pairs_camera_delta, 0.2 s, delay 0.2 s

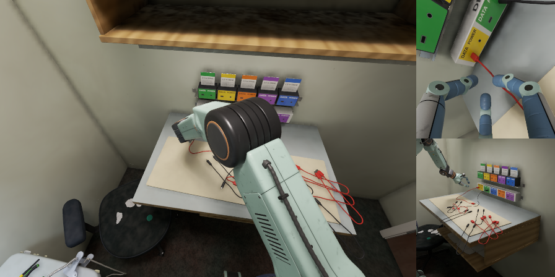R -49 -84 860, 14 -21 97, -10 97 23, 27, tips 0 -22 147, 18 10 147, -19 11 147. Base. Head 8 50. Camera 1555, 0 -64 -76

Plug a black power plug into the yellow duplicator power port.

position x=+5 y=+7 z=-2 rotation rx=-3.2 ry=-1.1 rz=-2.2 grip=-10 thumb thumb_x=+0 thumb_y=+5 thumb_z=-2 index index_x=-7 index_y=-4 index_z=-3 middle middle_x=+5 middle_y=-3 middle_z=-2 | base forward=+0 left=+0 turn_left=+0.0
